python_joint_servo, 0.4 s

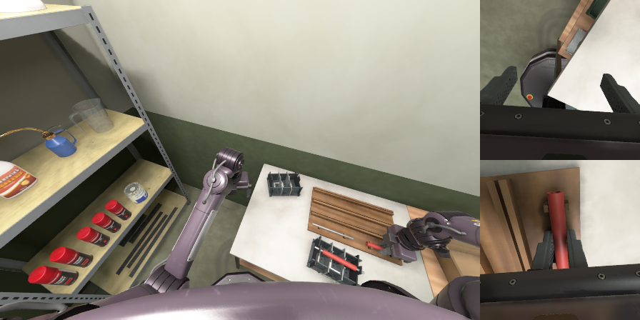R joints 67 92 -120 84 -37 6 21, 246 -594 724, 0 0 -100, -90 44 0, 16. L joints 13 -8 -29 100 -2 -115 32, 443 1 883, 0 0 -100, 0 -100 0, 110. Torso joints 743. Base. Camera 131 -9 1451, 65 -4 -76, -6 -100 0
right.servo_j([1.171, 1.601, -2.088, 1.461, -0.651, 0.099, 0.361])
right.gripper.move(0.016)
left.servo_j([0.220, -0.144, -0.508, 1.743, -0.038, -2.005, 0.561])
left.gripper.move(0.110)
torso.move(0.743)
base.move(0.000, 0.000, 0.000)

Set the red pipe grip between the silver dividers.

right.servo_j([1.185, 1.632, -2.064, 1.486, -0.691, 0.089, 0.346])
right.gripper.move(0.012)
left.servo_j([0.219, -0.144, -0.508, 1.745, -0.038, -2.005, 0.560])
